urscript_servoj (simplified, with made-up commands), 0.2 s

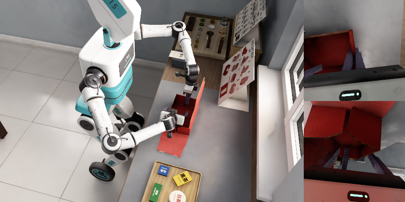R joints 57 46 -71 99 -66 49 -61, 455 -23 73, 0 84 -55, -100 0 0, 107. L joints 94 24 -106 88 -86 76 -119, 492 102 40, 0 0 -100, 3 100 0, 8. Torso joints 291. Base. Camera 629 -1070 1298, -20 65 -74, 95 32 2
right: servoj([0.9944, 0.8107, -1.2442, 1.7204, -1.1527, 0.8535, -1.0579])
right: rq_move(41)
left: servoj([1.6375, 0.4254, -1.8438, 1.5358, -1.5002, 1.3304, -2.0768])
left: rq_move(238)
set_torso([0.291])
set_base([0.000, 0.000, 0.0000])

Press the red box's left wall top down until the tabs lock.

right: servoj([1.1134, 0.8690, -1.3302, 1.8882, -1.2871, 0.7386, -0.7477])
left: servoj([1.6356, 0.4254, -1.8449, 1.5358, -1.5019, 1.3284, -2.0761])
left: rq_move(255)
set_base([0.000, 0.000, -0.0001])
